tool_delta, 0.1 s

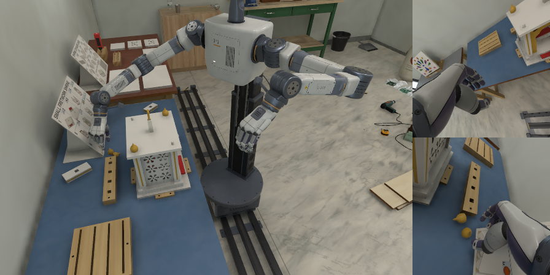R -505 828 990, 0 100 0, -6 0 -100, 30, tips 15 16 124, 15 78 125, 7 43 74, -10 41 66, -21 39 59. L 134 567 673, 0 100 0, 87 0 50, 32, tips 15 -23 124, 21 -70 126, 4 -70 125, -13 -70 121, -27 -73 109. Base. Camera 895, -1 63 78, 100 1 0

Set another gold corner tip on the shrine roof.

R501500504500500500500t500500500m500500499r500500500l501500499 L500500500t500500500m500500500r500500500l500500500 B500500500
